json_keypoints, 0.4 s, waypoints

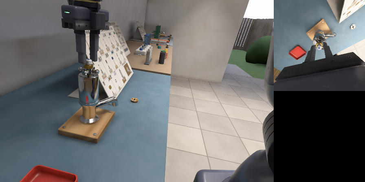R 445 -273 1077, 0 1 -100, -57 -82 0, 30. Camera 353 172 1194, -10 -90 -42, -99 6 11
{"arm": {"points": [446.0, -273.3, 1197.3, 459.7, -252.2, 1077.4, 431.2, -292.9, 1077.3]}}

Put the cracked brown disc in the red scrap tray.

{"arm": {"points": [430.0, -291.8, 1232.5, 448.5, -263.2, 1112.6, 410.2, -319.0, 1112.5]}}
